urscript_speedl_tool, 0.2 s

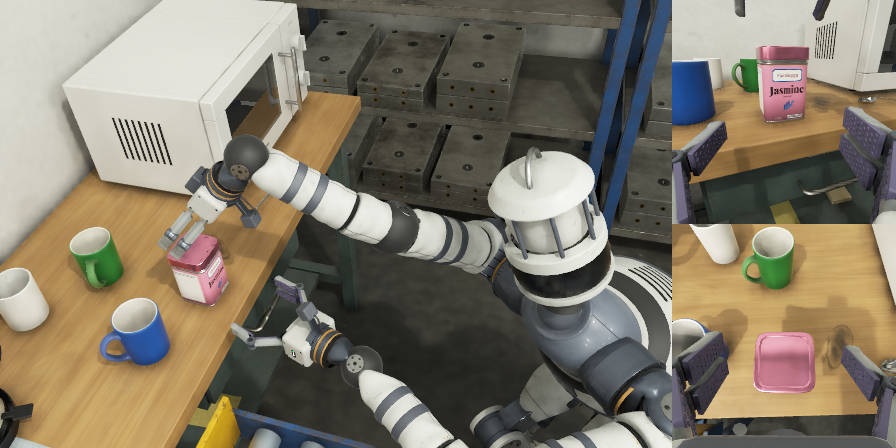R -324 752 843, -61 77 20, 35 3 94, 108. L -211 880 760, -79 1 61, 61 -1 79, 106. Camera 920, -5 67 74, 100 8 0

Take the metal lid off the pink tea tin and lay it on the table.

speedl(in_tool([-0.012, 0.002, 0.014, -0.03, -0.05, -0.02]), a=5) # right
rq_move(26) # right
speedl(in_tool([-0.009, 0.002, 0.041, 0.00, 0.02, -0.01]), a=5) # left
rq_move(30) # left
